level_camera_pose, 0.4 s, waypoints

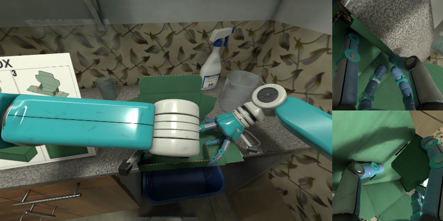R 119 360 218, -70 70 -14, -70 -71 -3, 76, tips 0 -16 122, 68 0 123, 0 73 124, -64 0 123. L -61 313 210, -34 80 49, -94 -25 -24, 11, tips 0 12 125, 65 0 128, 0 -13 123, -17 0 123. Base. Head 0 45. Camera 384, 0 70 71, 100 0 0
R530590304430570486430429497076t500500500i500500500m500500500r500500500 L485578302466580549406475476011t500500500i500500500m500500500r500500500 B500500500 E500500

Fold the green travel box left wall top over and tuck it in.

R530591304430570485429429497083t500493502i500501500 L484581303467581548406477475008t500497500i501500499
